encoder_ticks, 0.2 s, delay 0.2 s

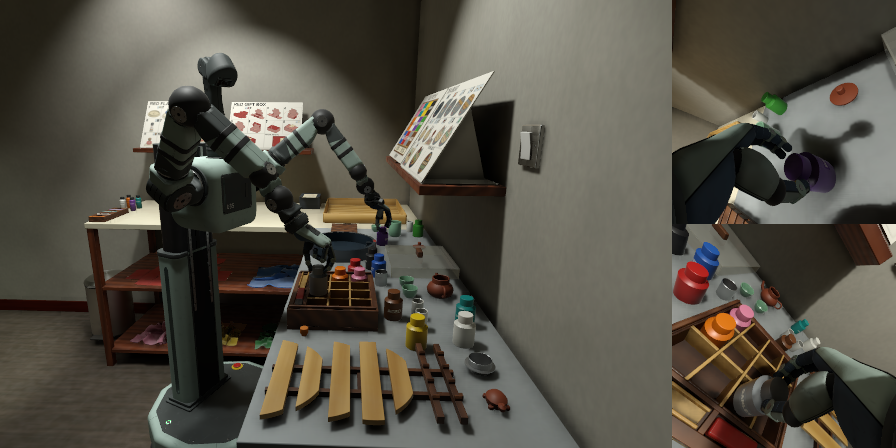R joints 146 18 19 118 14 6 -24, 515 -156 925, 2 -2 -100, 95 31 1, 25, tips 13 19 104, 20 56 106, 5 56 105, -8 36 48. L joints 140 20 -18 107 26 1 35, 460 499 878, 1 -1 -100, -36 -93 0, 39, tips 13 -13 104, 20 -65 105, 5 -66 105, -8 -34 55. Torso joints 668. Base. Camera 968 -995 1282, -42 87 -25, 90 44 1
3708,2258,2261,3393,2209,2118,1772,25,13,19,104,20,56,106,5,56,105,-8,36,48,3639,2275,1844,3260,2342,2055,2450,39,13,-13,104,20,-65,105,5,-66,105,-8,-34,55,668,0,0,2048

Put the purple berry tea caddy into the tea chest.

3653,2249,2255,3393,2195,2174,1763,11,14,33,101,19,49,104,5,49,103,-8,35,48,3620,2279,1850,3258,2341,2069,2458,26,13,-19,104,20,-57,105,5,-58,105,-8,-34,55,668,0,0,2048
